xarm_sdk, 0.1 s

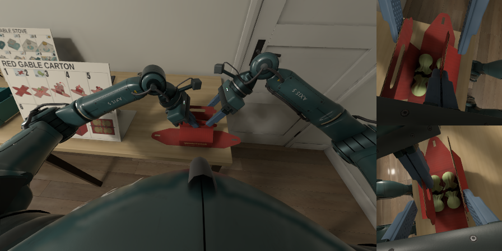R 429 -45 136, -10 57 -81, 99 2 -11, 76. L 404 4 110, 5 -55 -84, -100 -1 -5, 1. Base. Head 5 50. Camera 106 6 459, 64 5 -77, 8 -100 0
right.set_servo_cartesian([428.9, -44.6, 136.0, -172.1, -34.9, 86.5])
right.set_gripper_position(587)
left.set_servo_cartesian([404.5, 4.2, 110.2, -176.9, -33.2, -90.9])
left.set_gripper_position(5)
base.move(0.0, 0.0, 0.0)
head.move(4.5, 50.3)

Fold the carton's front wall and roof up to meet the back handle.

right.set_servo_cartesian([417.0, -44.5, 128.0, -178.2, -35.4, 90.0])
right.set_gripper_position(556)
left.set_servo_cartesian([393.2, 4.3, 119.2, -182.3, -33.0, -87.9])
left.set_gripper_position(2)
head.move(4.4, 50.3)
